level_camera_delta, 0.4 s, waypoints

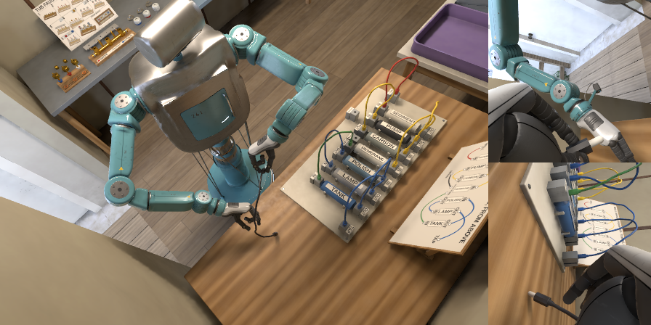R -180 1064 296, 39 74 -55, 91 -23 33, 17, tips 15 24 124, 15 70 125, 6 43 74. L -102 837 418, -1 88 -47, 100 0 -2, 2, tips 15 -36 124, 16 -61 125, 7 -45 63. Base. Camera 1147, -18 87 47, 98 20 0

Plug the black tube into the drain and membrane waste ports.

R550510510493521492499t500500500i500501500m500501499 L500500500500500500498t502483494i502515495m500500500 B501500500
